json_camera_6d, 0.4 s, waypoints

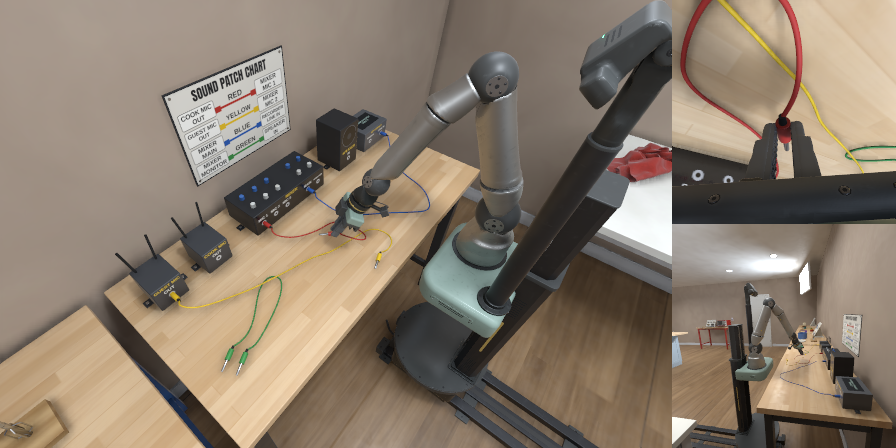R -3 21 1072, -50 61 61, 8 74 -66, 12. Base. Camera 878, 1 -67 -74
{"arm": {"position": [-0.003, 0.021, 1.072], "rotation": [0.860, 0.283, 0.426, 0.085, 0.743, -0.664], "gripper": 0.012}, "base": [0.000, 0.000, 0.000]}

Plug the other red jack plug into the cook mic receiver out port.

{"arm": {"position": [-0.129, 0.062, 1.001], "rotation": [0.795, 0.568, 0.214, -0.242, 0.620, -0.746], "gripper": 0.000}, "base": [0.000, 0.000, 0.000]}
